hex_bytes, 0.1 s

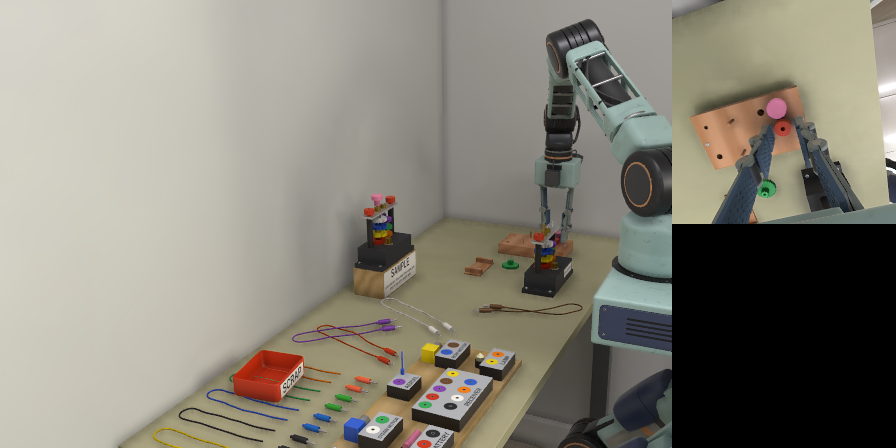R 501 635 1821, 0 100 1, 85 0 -52, 31. Base. Camera 1358, -1 31 95, 100 5 0

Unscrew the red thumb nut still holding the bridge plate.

7B08127147FE8029D2C70800800800
